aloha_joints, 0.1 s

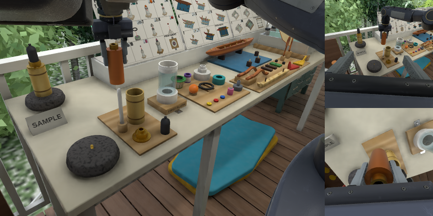R joints 4 72 22 22 -41 88 -141, 695 -230 210, 0 0 -100, -55 -83 0, 47. L joints 21 -23 -4 136 68 56 62, 352 180 444, 69 -67 -27, -71 -70 -4, 110. Torso joints 581. Camera 198 246 456, 47 -71 -53, -83 -56 2
[0.364, -0.409, -0.072, 2.381, 1.184, 0.970, 1.082, 1.00, 0.068, 1.260, 0.388, 0.390, -0.723, 1.542, -2.467, 0.43, 0.581]

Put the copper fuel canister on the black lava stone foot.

[0.365, -0.414, -0.069, 2.376, 1.180, 0.971, 1.094, 1.00, 0.027, 1.154, 0.447, 0.550, -0.756, 1.553, -2.530, 0.34, 0.579]
